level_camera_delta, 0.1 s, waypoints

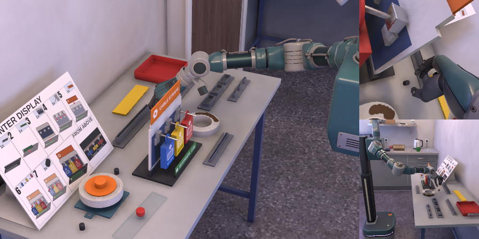R -55 1043 1630, -14 97 19, -95 -8 -31, 30, tips 15 24 124, 24 69 125, 6 69 125, -10 40 66, -21 39 60. Base. Camera 1893, 0 55 84, 100 0 0

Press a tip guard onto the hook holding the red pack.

R491524502503493498501t500500500i500501500m500500500l500500500 B501499500
